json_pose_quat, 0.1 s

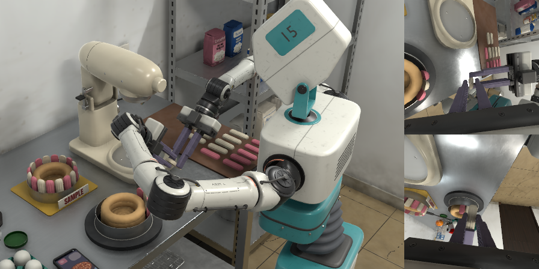R 404 119 153, 14 73 -67, -98 19 0, 25. L 410 148 177, -13 -65 -75, -15 -73 67, 20. Camera -344 1414 1204, 38 -75 -54, -88 -47 3
{"right": {"position": [0.404, 0.119, 0.153], "rotation": [0.314, -0.581, 0.704, 0.260], "gripper": 0.025}, "left": {"position": [0.410, 0.148, 0.177], "rotation": [0.355, 0.930, -0.091, -0.033], "gripper": 0.020}}

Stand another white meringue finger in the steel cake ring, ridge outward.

{"right": {"gripper": 0.024}, "left": {"position": [0.410, 0.148, 0.176], "gripper": 0.011}}
